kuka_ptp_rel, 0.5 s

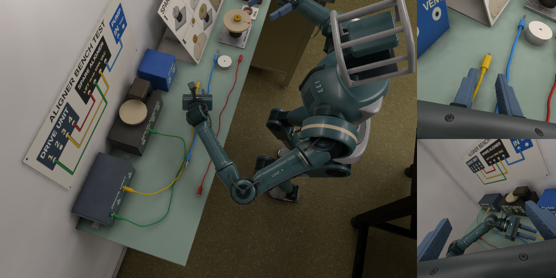R joints 79 31 -18 132 -108 83 59, 371 -63 399, 62 77 -13, 68 -62 -39, 110. L joints 63 46 -60 96 -79 55 -36, 536 91 43, 24 -76 -60, -95 -30 0, 29. Torso joints 317. Base. Camera 312 725 1229, 10 -36 -93, -95 -30 2

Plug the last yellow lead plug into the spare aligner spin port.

R: PTP_REL {A1 0.15, A2 -0.07, A3 -0.09, A4 0.04, A5 -0.06, A6 0.07, A7 0.13}
L: PTP_REL {A1 -0.53, A2 -6.35, A3 -2.85, A4 -3.92, A5 -5.26, A6 -3.72, A7 2.75}
